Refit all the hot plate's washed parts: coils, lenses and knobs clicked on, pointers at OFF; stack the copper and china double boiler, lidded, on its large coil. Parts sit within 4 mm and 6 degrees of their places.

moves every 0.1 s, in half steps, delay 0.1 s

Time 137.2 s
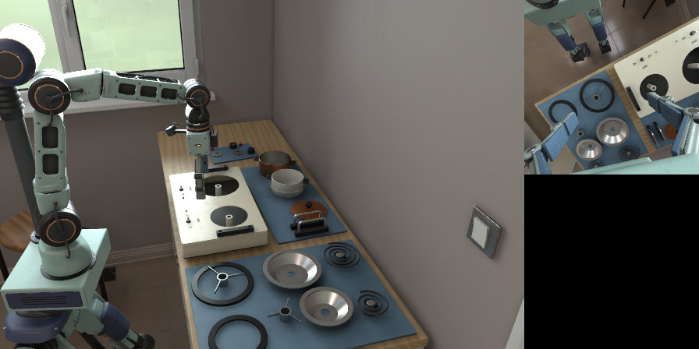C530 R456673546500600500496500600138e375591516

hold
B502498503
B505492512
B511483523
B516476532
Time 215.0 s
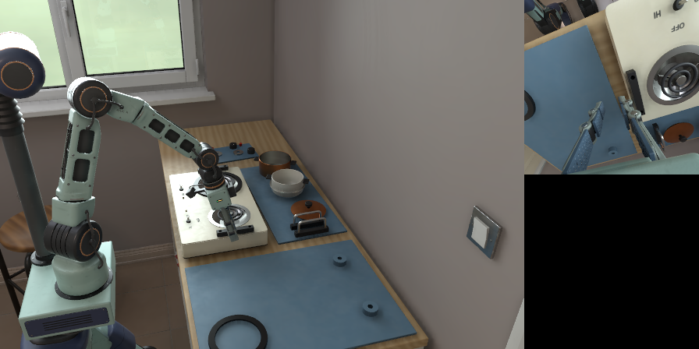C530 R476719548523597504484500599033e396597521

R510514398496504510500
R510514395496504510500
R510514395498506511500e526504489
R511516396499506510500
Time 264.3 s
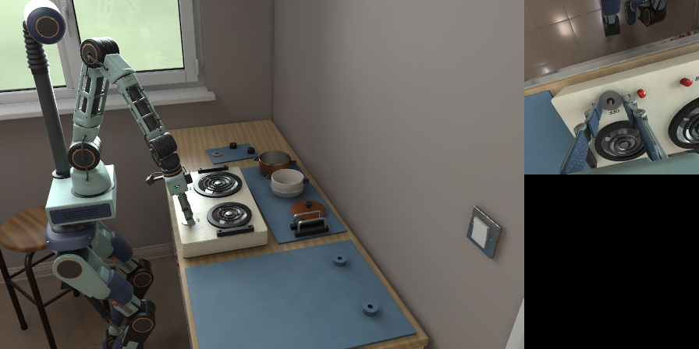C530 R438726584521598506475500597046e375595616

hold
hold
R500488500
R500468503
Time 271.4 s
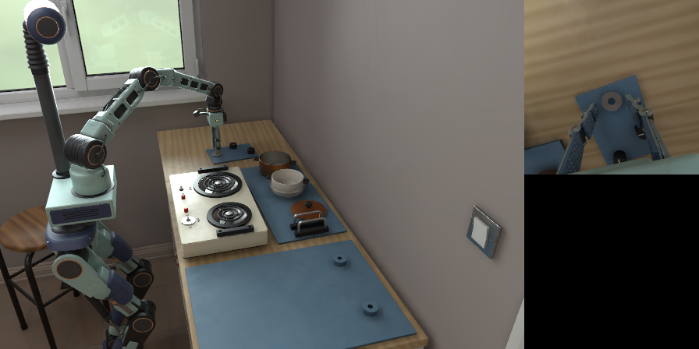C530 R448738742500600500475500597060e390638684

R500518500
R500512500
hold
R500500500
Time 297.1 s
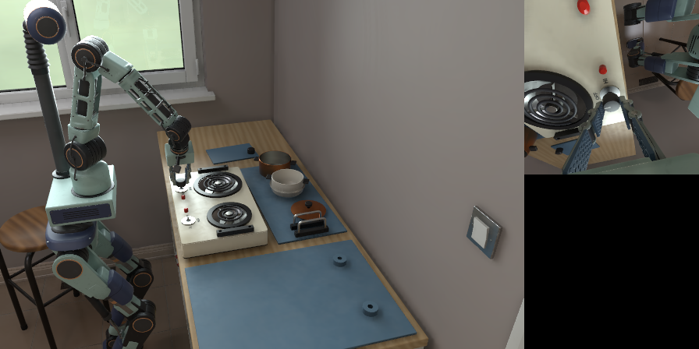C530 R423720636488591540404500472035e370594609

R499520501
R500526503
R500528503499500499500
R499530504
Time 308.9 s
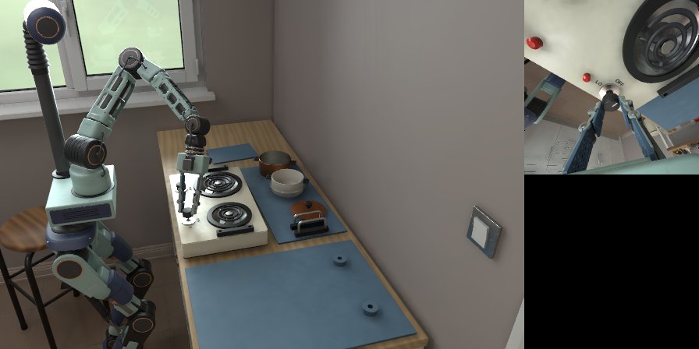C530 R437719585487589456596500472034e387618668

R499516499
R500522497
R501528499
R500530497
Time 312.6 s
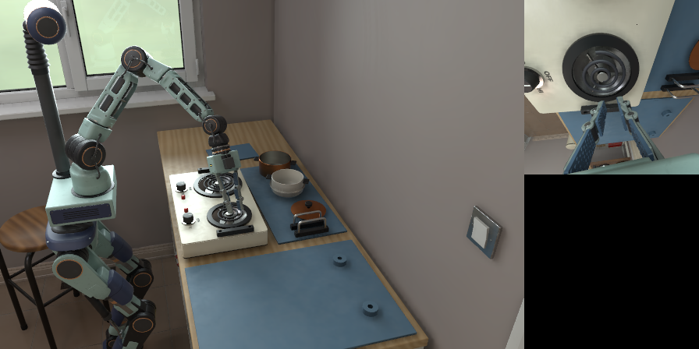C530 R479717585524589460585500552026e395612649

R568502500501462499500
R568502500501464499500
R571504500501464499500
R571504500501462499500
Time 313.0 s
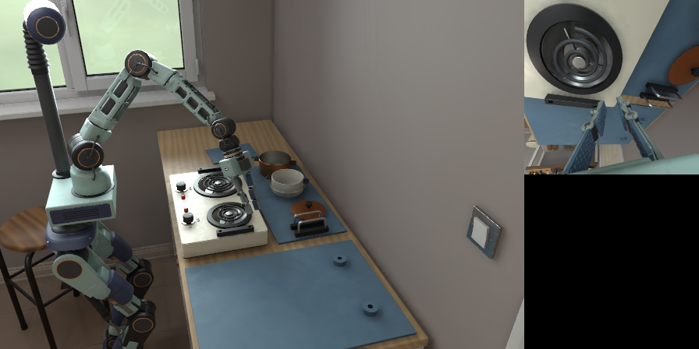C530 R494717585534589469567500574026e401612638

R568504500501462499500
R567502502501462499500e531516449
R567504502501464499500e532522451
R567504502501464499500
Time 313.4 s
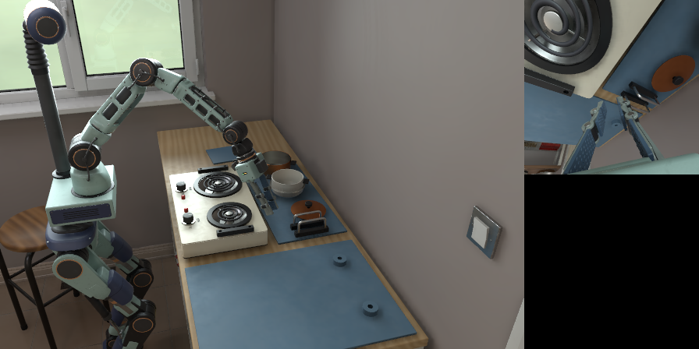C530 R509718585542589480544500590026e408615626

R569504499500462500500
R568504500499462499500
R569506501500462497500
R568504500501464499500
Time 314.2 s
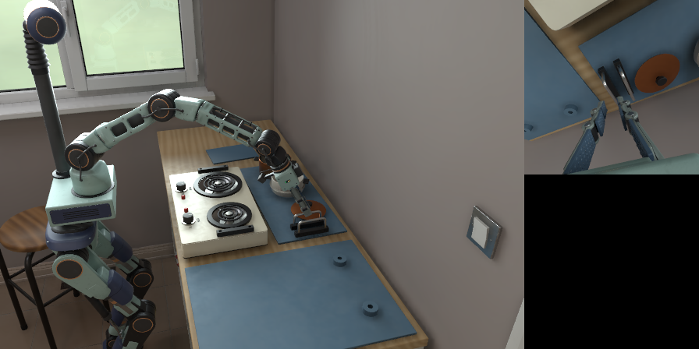C530 R539719585546589505489500599026e425636603

R516528501500482497500
R504524501500492497500
hold
hold
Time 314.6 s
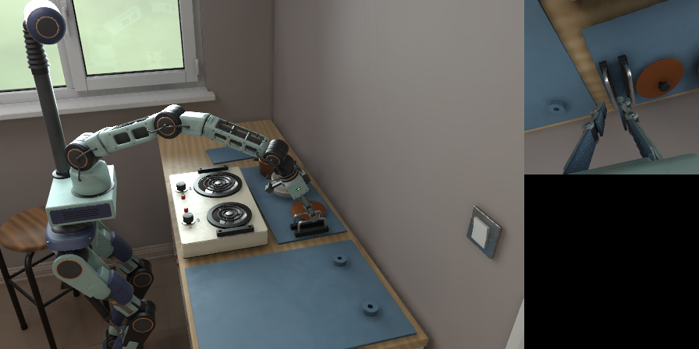C530 R543725585545588512474500597026e428646598

R501500499500500500500
hold
hold
R499512504500498500500
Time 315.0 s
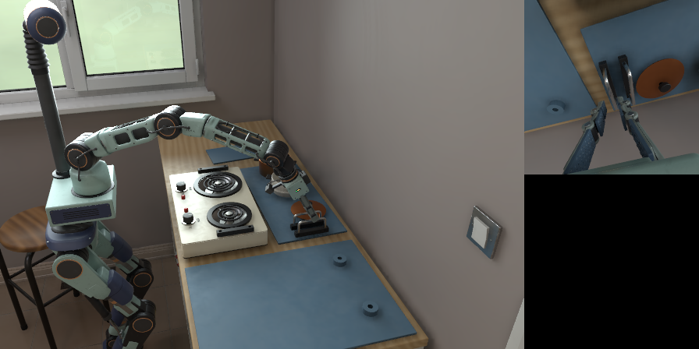C530 R544725585545588513474500597026e429646598

R499524507500496500500
R500528506
R499524501
R500512500
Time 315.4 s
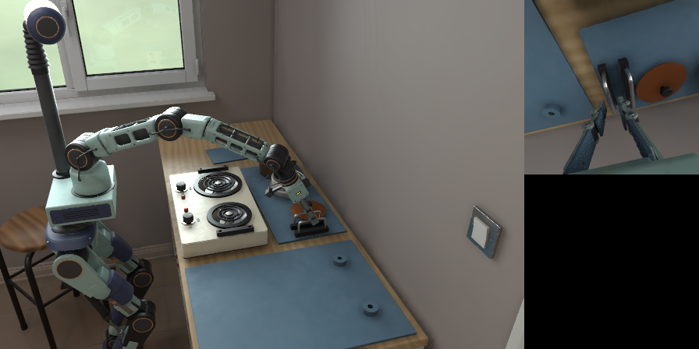C530 R543729586545588513472500596026e429648598

hold
R500500500
R500500500500500500474
hold
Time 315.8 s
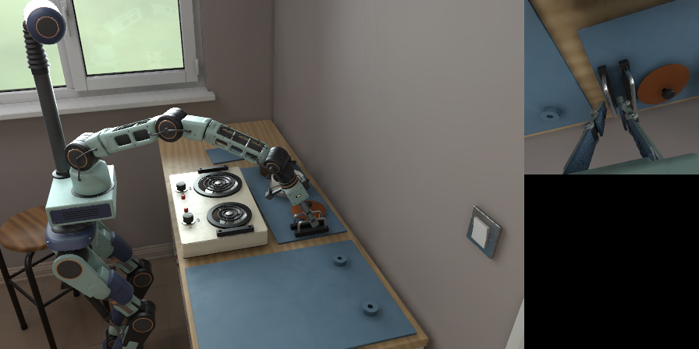C530 R543731586545588513472500596026e429648598

hold
hold
hold
hold
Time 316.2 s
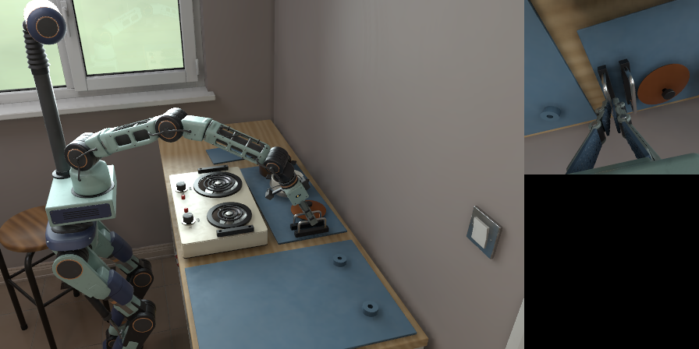C530 R544731586545588513472500596007e429648598

hold
hold
R500480500
R497458500
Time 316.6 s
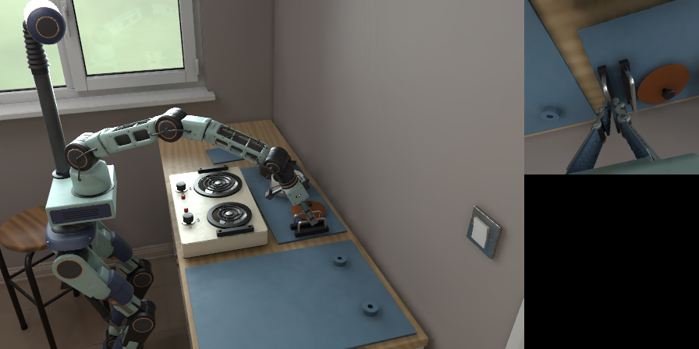C530 R544731586545588513472500596006e429648598

R483438495
R461432489
R435440479
R413460474
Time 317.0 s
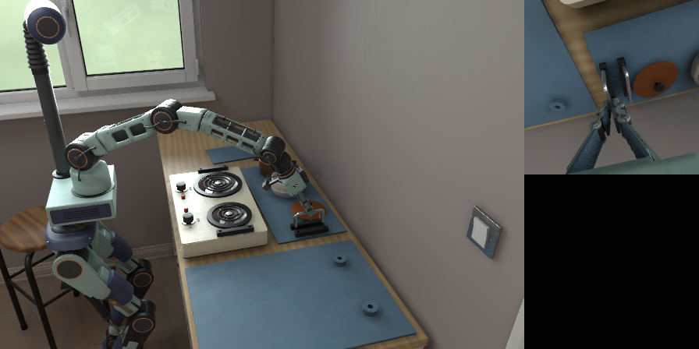C530 R540719585546588513473500596006e425638598

R401472471
R400472470
R400472470500500503500
R401474471
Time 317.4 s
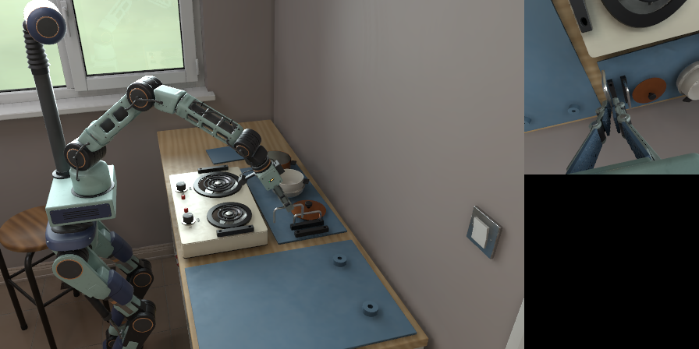C530 R519712579546588513473500596006e409619595

R401476471500502503500
R401474471
R401474469
R403478470
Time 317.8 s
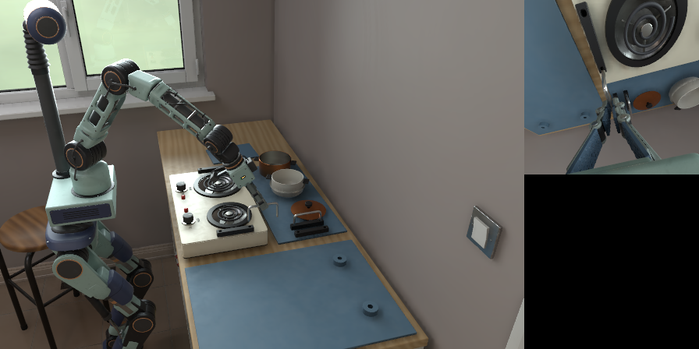C530 R498706573546588512474500597006e393606595

R413498474
R427520479
R457536485
R484538494
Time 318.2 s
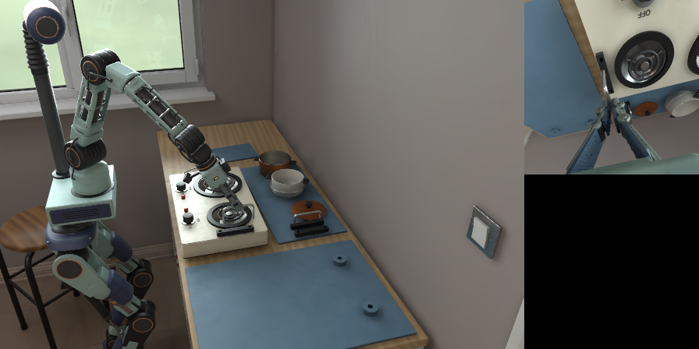C530 R477706567546588512474500597006e380600594

R499526499
hold
hold
hold
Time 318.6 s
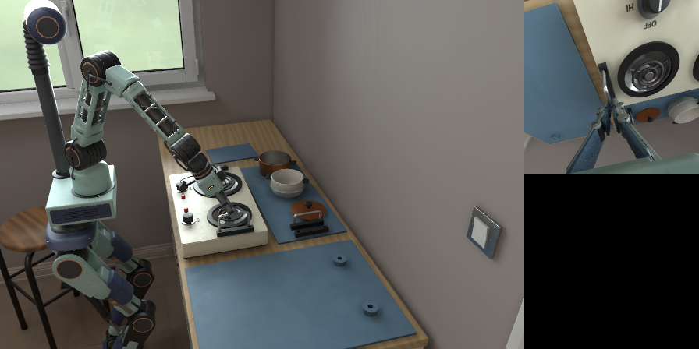C530 R477711566545588513474500596006e381600593

hold
hold
R503502503500502500500
R504508504497502500500
R503512503
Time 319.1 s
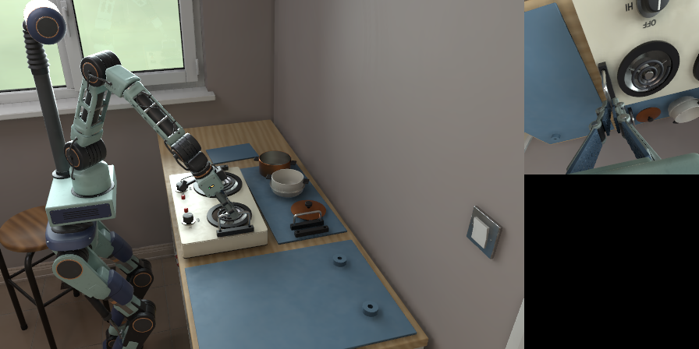C530 R477711567545588512474500597006e381600593

R501514501
R500518500
R500522500
R499514499
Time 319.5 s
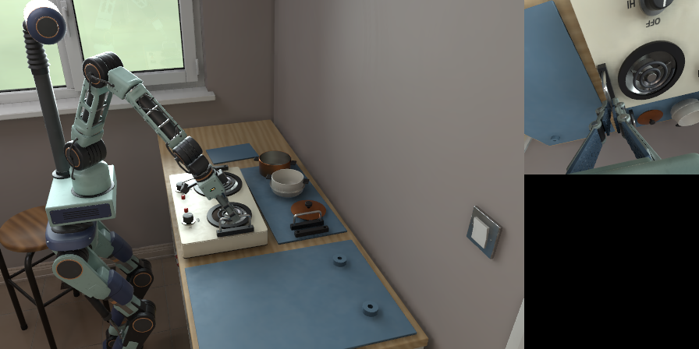C530 R478714567545589511474501597006e383601593

hold
R500500500
hold
hold
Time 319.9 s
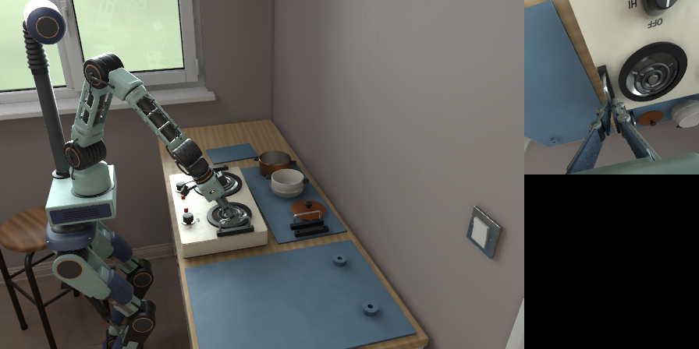C530 R477716567545588511475501597006e383602592

hold
R500500500500500500518
hold
hold
hold
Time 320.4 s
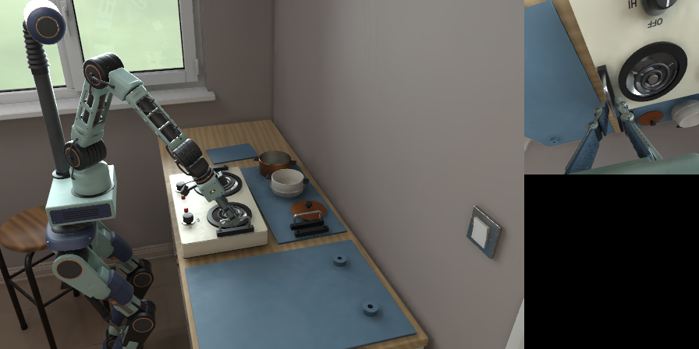C530 R477716567545588511475501597021e383602592

hold
hold
R500490500
R500472500
R510456504
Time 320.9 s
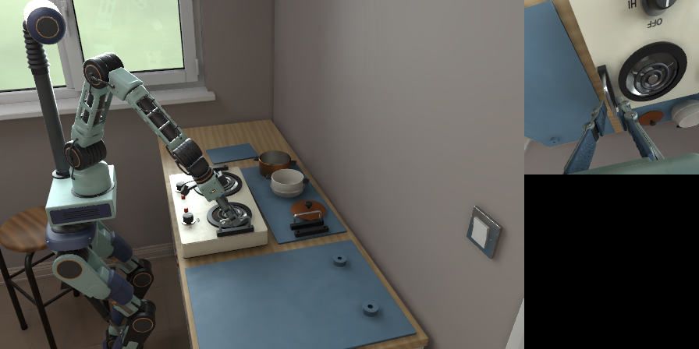C530 R477715567545588511475501597024e383601592

R526450513
R551464525
R575492537
R592516542e565532509
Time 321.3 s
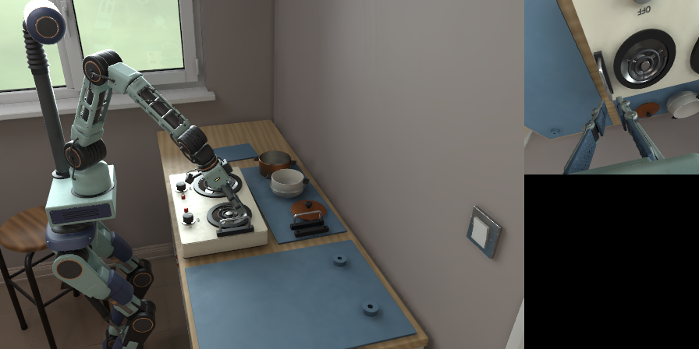C530 R483705570545588511474501597024e383601596

R597522546501498499500e573538510
R592520544
R592518544
R592520544
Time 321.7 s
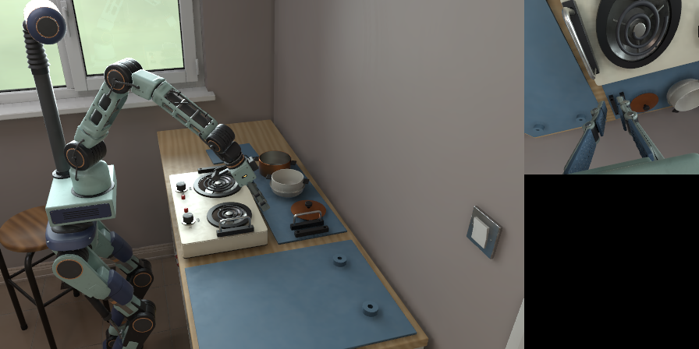C530 R506710580545589512473500596024e402611598

R592520544
R594520546501500499500
R594520543
R585526540
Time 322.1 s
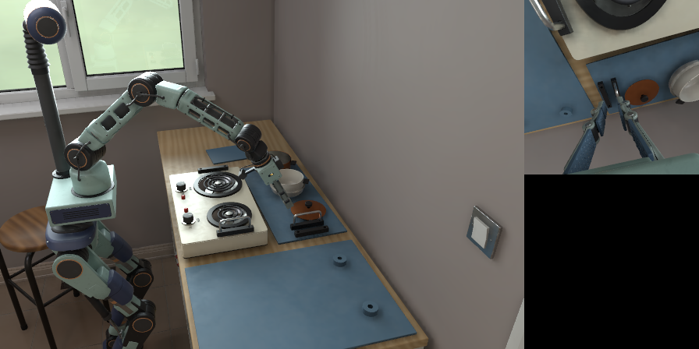C530 R524713589544589513473500596024e413621601

R577536538
R555544526
R526544510
R507530501
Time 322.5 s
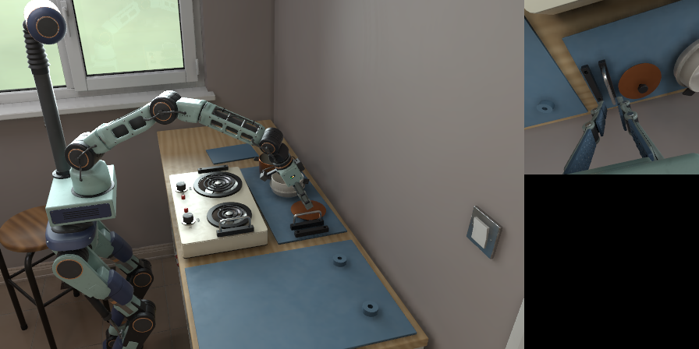C530 R540721597544589513473500596024e425637604

R500512500
hold
hold
hold
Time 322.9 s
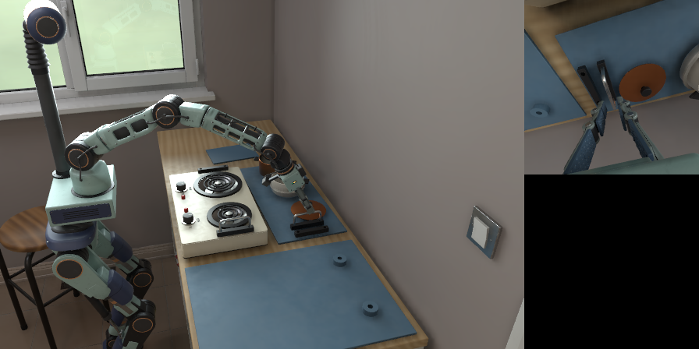C530 R541725597545588513474500596024e426639604

R499512499501498499500
R496524499
R497528497
R499524501
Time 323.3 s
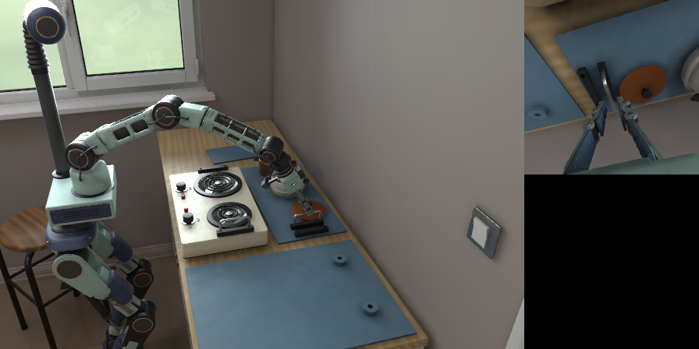C530 R540727597546588514473499596024e426639603

R500514500
R500506500
hold
R500500500500500500476
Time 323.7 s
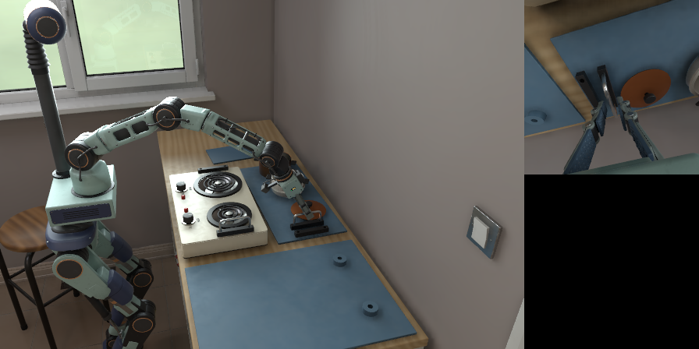C530 R540731597546588514473499596024e427641603

hold
hold
hold
hold
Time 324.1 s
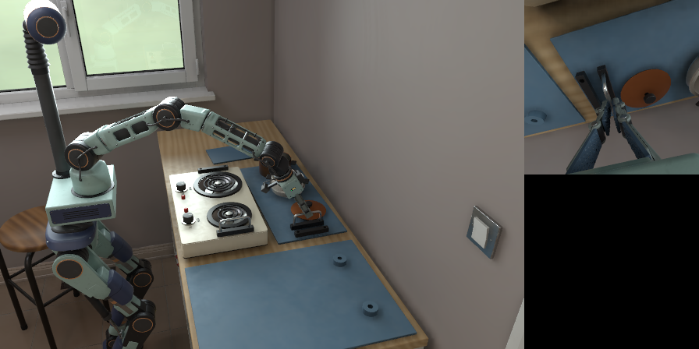C530 R540731597546588514473499596007e427641603

hold
hold
hold
R500480500
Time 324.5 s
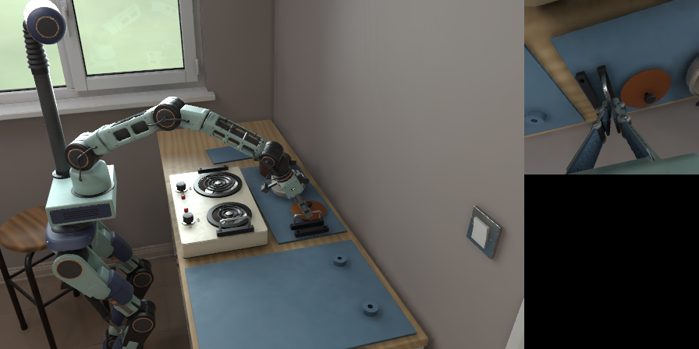C530 R540731597546588514473499596006e427641603

R499458501
R486438512
R468434525
R445448545
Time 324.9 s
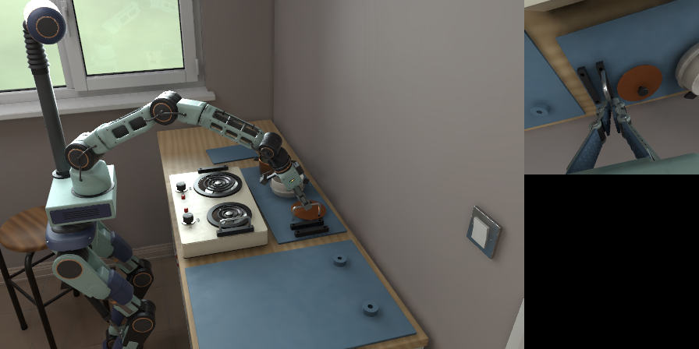C530 R538721599546588514473499596006e425636604

R430470561
R421484568
R419486570
R418486568500500503500
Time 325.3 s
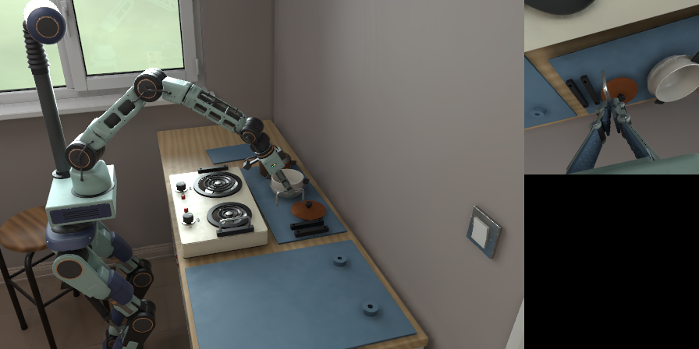C530 R523715612546588513473500596006e413619610

R419486570
R421486568
R419484567
R418484568
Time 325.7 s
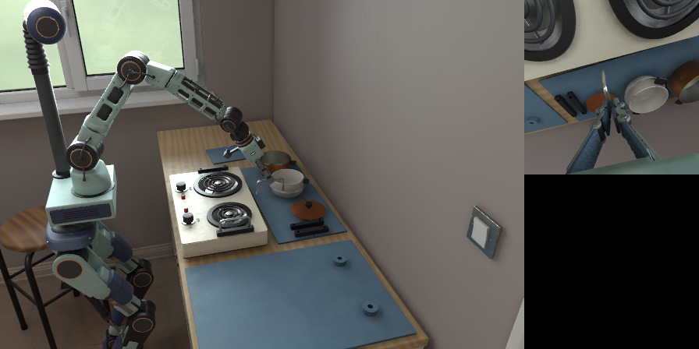C530 R503711629546588513473500596006e396604619

R419486567
R421486568
R421486568
R419486570500502503500
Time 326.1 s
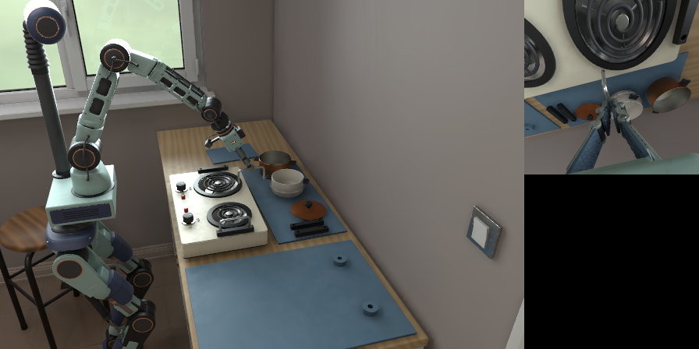C530 R487709642546588513473499596006e385599623

R421484568
R419484570
R421486568
R421486568
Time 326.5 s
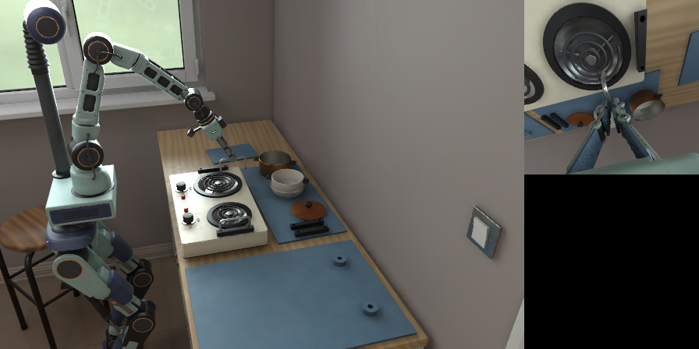C530 R469705657546588513474499597006e370594627

R421488568
R426500562
R437516553
R462530533
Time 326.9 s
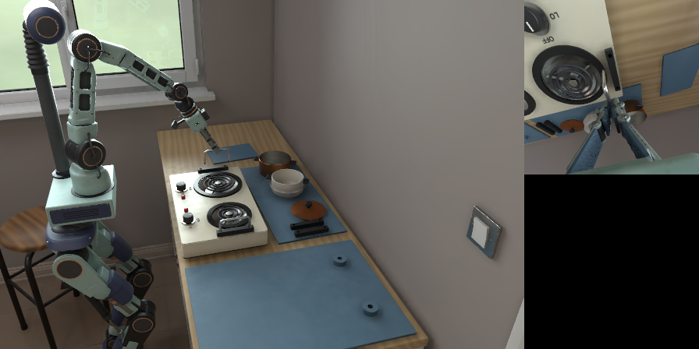C530 R453704670546588512474500597006e360592626

R485534513
R497524503
R500508500
hold
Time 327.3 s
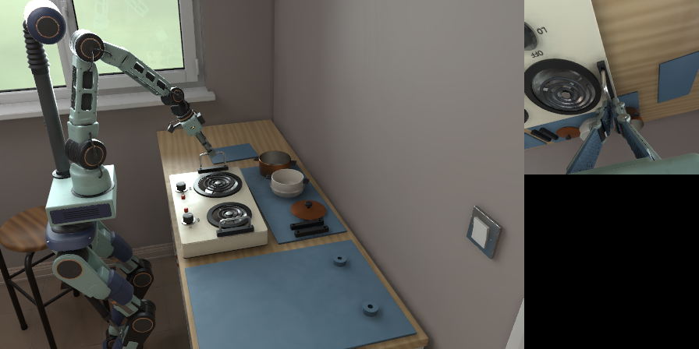C530 R449710674545588513474499597006e361592628

hold
R500504500
R501510499497502500500
R501514499
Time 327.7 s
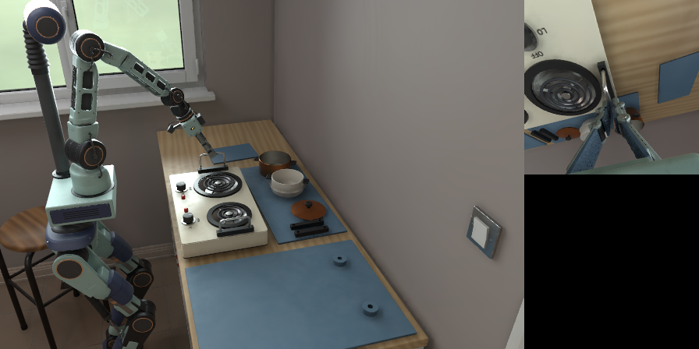C530 R449711673545588512474500597006e361592629

R501516501500500500500
R500518500
R499520499
R500512500
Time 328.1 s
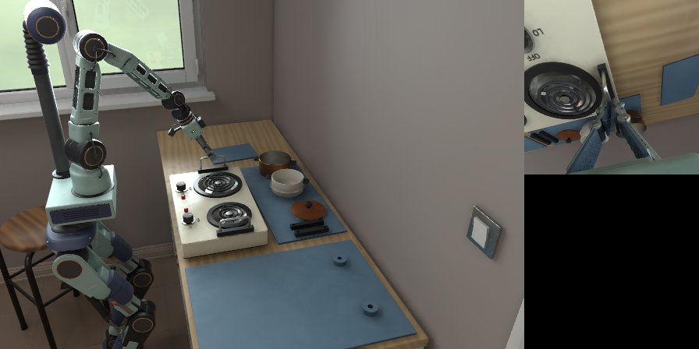C530 R450715673545589512475500597006e363593631

R500504500
hold
hold
R500500500500500500518
hold
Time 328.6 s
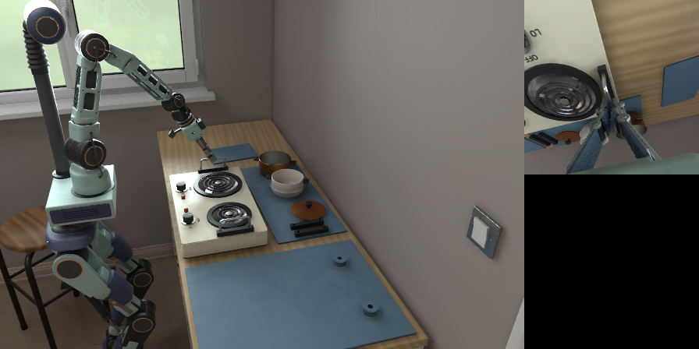C530 R450716673545588512475500597007e364593632

hold
hold
R500490500
R500472500
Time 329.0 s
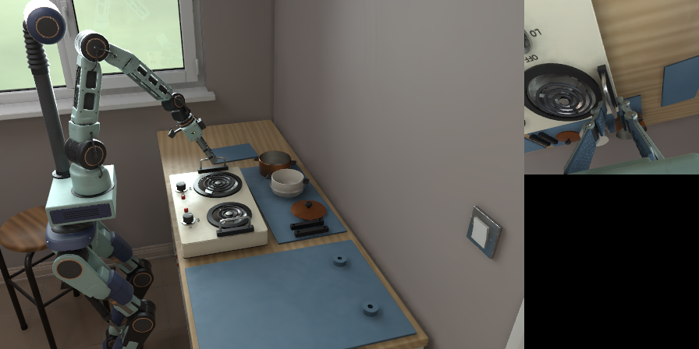C530 R450716673545589512475500597024e364593632

R509456505500498500500
R523448516500494503500
R545464531499492504497
R567492545497490506500
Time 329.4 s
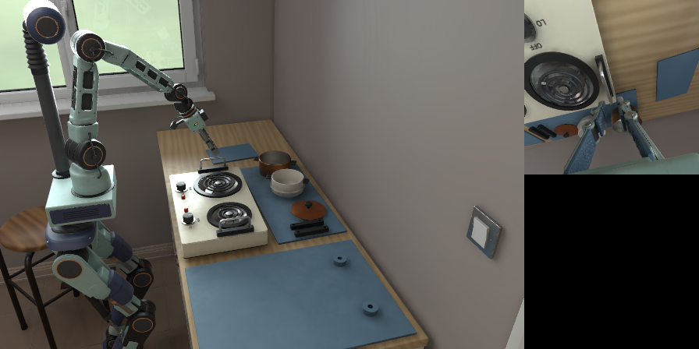C530 R453706676544589513472500596024e362592629

R581514556497490506500
R584518559499490504500
R584516559500490503500
R584516556500490503500
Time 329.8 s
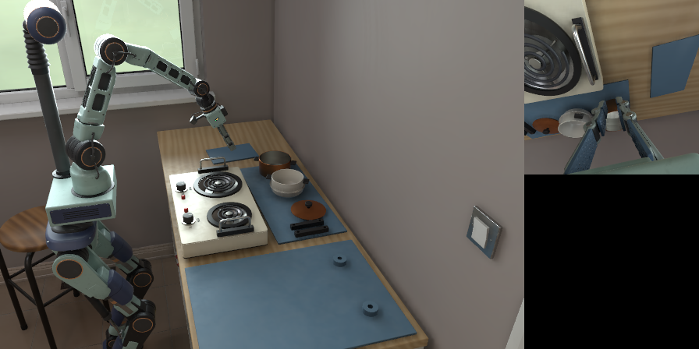C530 R470708688538591514465500594021e376598639

R584518556500490503500e572552542
R583516558500488503500
R583516558499490501500
R584516556499490501500
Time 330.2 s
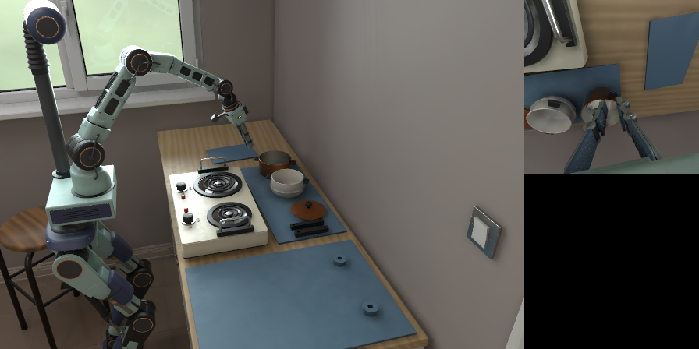C530 R489711700534593516457500590021e393610648

R579524556499490501500
R570534545499490501500
R548540533499492501500
R523542516500494500500
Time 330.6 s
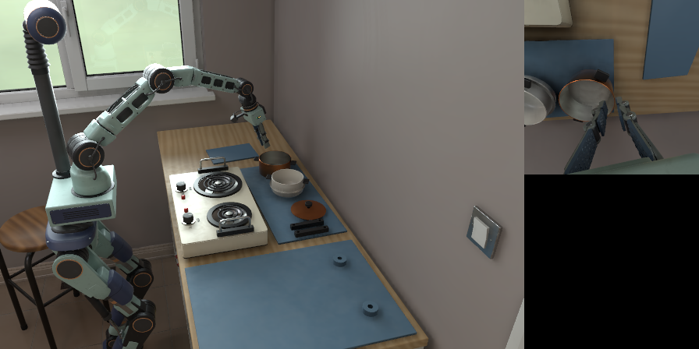C530 R504718711530594517451500587021e409628655

R506528503
R500512500
hold
hold
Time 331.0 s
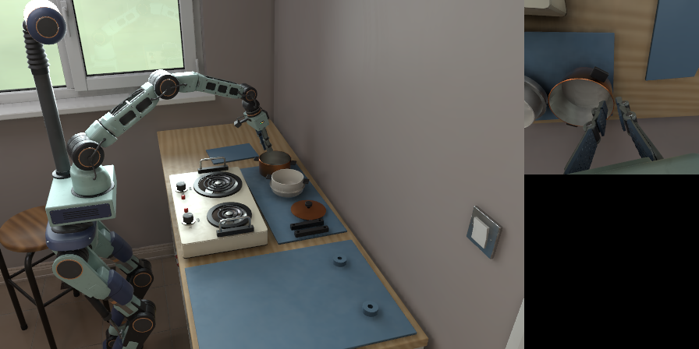C530 R506723713529594517449500586021e413634657

hold
R500512500
R500526503
R500532503
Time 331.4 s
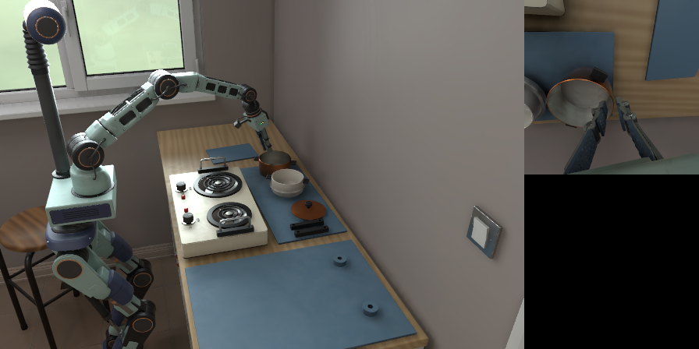C530 R506725713530594517449500586022e413634657

R500528503
R500526500
R500524500
R500514500
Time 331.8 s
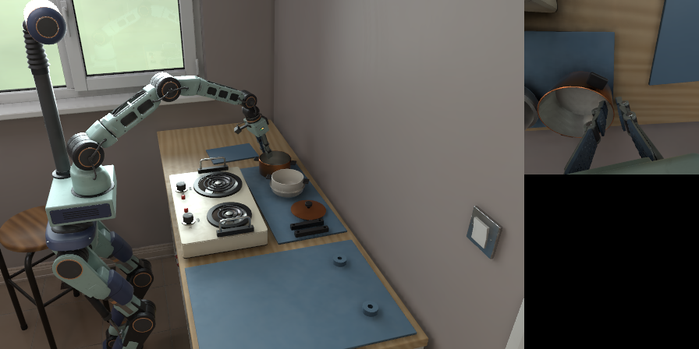C530 R506731713530594517449500586021e414637658

hold
hold
R500498500500500500478
hold
hold
